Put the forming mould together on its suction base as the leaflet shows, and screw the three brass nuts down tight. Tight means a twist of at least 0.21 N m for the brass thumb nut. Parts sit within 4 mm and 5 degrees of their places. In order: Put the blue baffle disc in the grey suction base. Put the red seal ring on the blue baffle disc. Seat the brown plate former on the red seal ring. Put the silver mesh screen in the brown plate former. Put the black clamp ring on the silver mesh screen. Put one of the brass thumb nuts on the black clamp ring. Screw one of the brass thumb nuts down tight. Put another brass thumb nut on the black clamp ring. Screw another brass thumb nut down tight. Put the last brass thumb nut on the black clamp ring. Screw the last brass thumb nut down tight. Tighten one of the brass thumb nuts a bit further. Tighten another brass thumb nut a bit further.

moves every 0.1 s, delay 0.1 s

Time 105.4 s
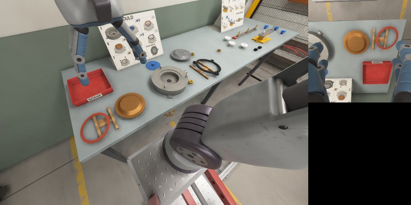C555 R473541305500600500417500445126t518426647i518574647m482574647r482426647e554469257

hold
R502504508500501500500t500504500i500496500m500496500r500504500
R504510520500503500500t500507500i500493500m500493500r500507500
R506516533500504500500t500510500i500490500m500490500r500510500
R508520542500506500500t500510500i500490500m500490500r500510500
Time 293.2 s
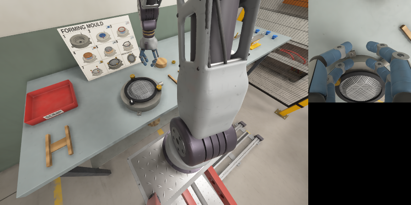C555 R494596394500600500598500480024t519480647i518520647m482520647r482480647e515477319

R539503534501483500500
R539503534501483499500
R539503534501483499500
R539503534500483500500
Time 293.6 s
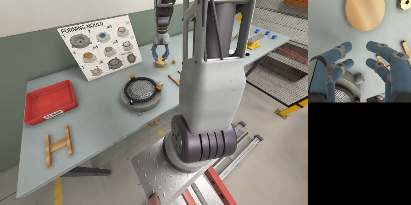C555 R510598409500600500600500506024t519480647i518520647m482520647r482480647e521482329

R539503534500482500500
R539506534501482499500
R537510533501483499500
R533516529500484500500
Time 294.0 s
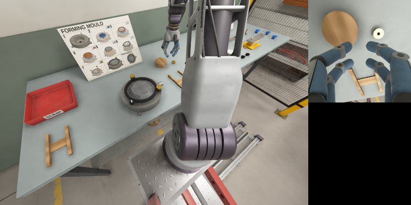C555 R527600424500600500595500533024t519480647i518520647m482520647r482480647e528489340

R523520520500487500500
R512519510501491499500
R504512504
R501504501501499500500
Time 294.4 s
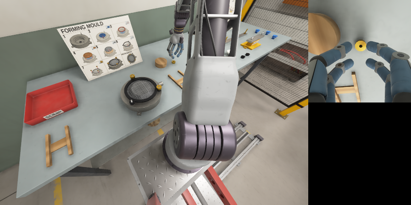C555 R536608431500600500588500548024t519480647i518520647m482520647r482480647e533497348

hold
R500500500500500500500
R499500500500497500500t500502500i500499500m500499500r500501500
R499500500500483500500t500504499i500495499m500495499r500505499
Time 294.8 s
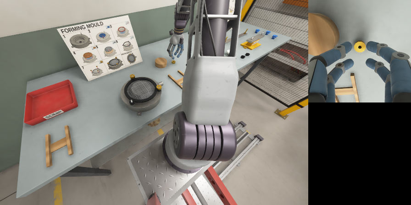C555 R536608431500600500587500549024t519480647i518520647m482520647r482480647e533498349

R500500500500467500500t500502500i500499500m500499500r500501500
R500500500500460500500
R500499500500459500500t500499500
R500500500500458499500
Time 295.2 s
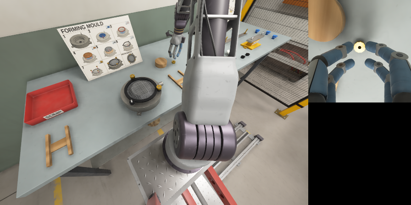C555 R536608431500600500555500584020t519482647i518518646m482518647r482482646e533498349

R500501500500461499500
R500500500500476500500
hold
R500500500500499500500
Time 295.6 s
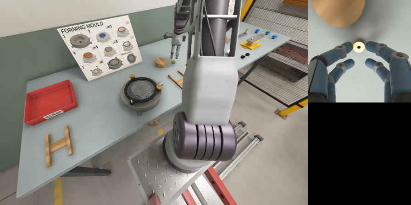C555 R536608431500600500512500599021t519481646i518519646m482518647r482481646e533498349

R500500500
R500501500
R502509499
R503517498
R502522498
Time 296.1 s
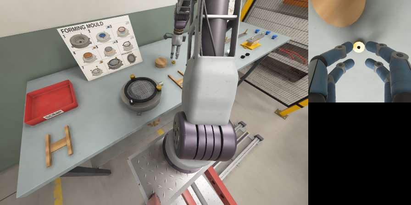C555 R536610431500600500512500599021t519481646i518519646m482518647r482481646e533498349

R500523499
R500520500
R500513501
R500507500
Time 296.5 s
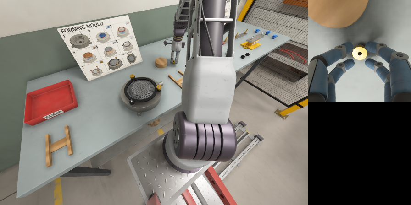C555 R537619431500600500512500599021t519481646i518519646m482518647r482481646e533502353

hold
hold
hold
R500500500500499500500t500501500i500499500m500498500r500501500
R500500500500497500500t500505500i500495500m500495500r500505500
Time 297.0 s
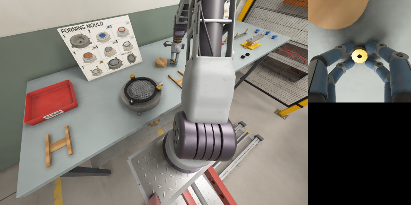C555 R537621431500600500512500599021t519481646i518519646m482518647r482481646e533503353

R500500500500497500500
R500500500500497500500t500505500i500495500m500495500r500505500
Rt500505500i500495500m500495500r500505500
R500499500500498500500t500505500i500495500m500495500r500505500
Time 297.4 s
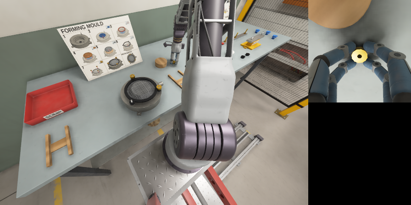C555 R537621431500600500508500600011t519486646i518514646m482514647r482486646e533503353

R500497500500501500500t500505500i500495500m500494500r500505500
R500493500500505500500t500499500i500495500m500500499r500505500
R499483500500503500500t500502499i500498499m500497499r500501499
R498472498500497500500t500506497i500493497m500491496r500507497
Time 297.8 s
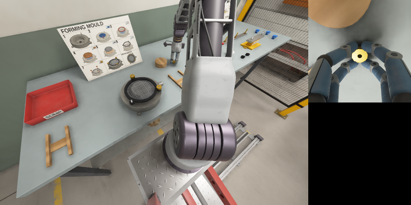C555 R537619431500600500510500599005t519489647i518511647m482511648r482490647e533502353

R495461491500489500500t500512495i500488494m500485494r500512494
R490456483500484500500t499513494i500484492m500482492r500516492
R483461473500482500500
R478470465500481500500i500486493
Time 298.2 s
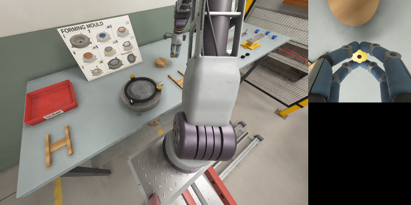C555 R534604427500600501497499600000t519494645i518507645m482506645r482493645e532493344

R474481460500480500500
R473489457499481500500
R472493455499481500500
R472494454499481500500
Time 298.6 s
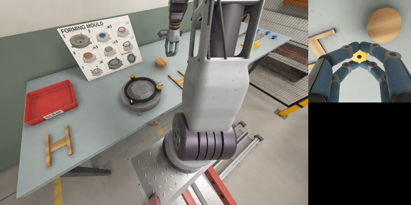C555 R524594410500600501468499595000t519494645i518507645m482505645r482493645e527481329

R471494455499481500500
R471494456499481500500
R472494456500481500500
R472494455500481500500
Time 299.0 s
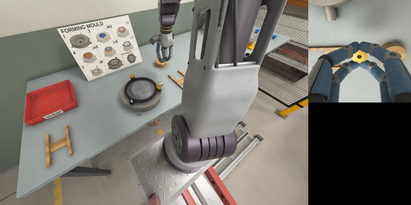C555 R511592390500600500442500582000t519494645i518507645m482505645r482493645e523474314

R472494455499481501500
R472494455499481501500
R472494455499481500500
R471494455499481500500
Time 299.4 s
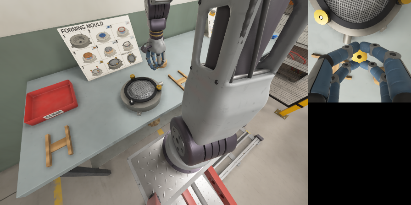C555 R499589370500600501421499562000t519494645i518507645m482505645r482493645e522468298

R471495456499481500500
R472494455500481500500
R472494455500481501500
R471494456499481501500
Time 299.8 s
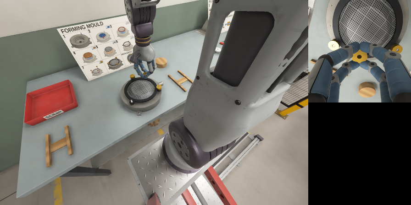C555 R487587351501600501407500536000t519494645i518507645m482505645r482493645e523466284

R471494456499481500500
R472494457499482500500
R478495465499485501500
R484497476499489501500
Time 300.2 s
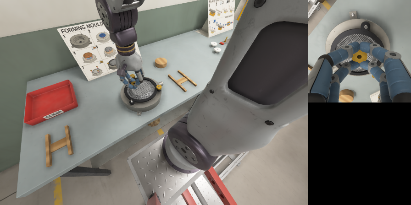C555 R475584331501600501400500509000t519494645i518507645m482505645r482493645e527465275

R491497488
R496499496499499500500
hold
hold
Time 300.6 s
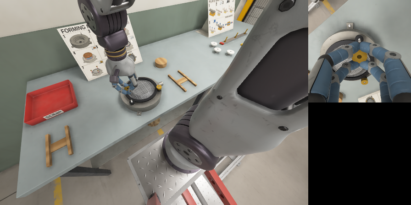C555 R471583324500600501400500499000t519494645i518507645m482505645r482493645e528465273

R501509501500495500500
R500519501500489500500
R500524501500486500500
R500524501500485500500
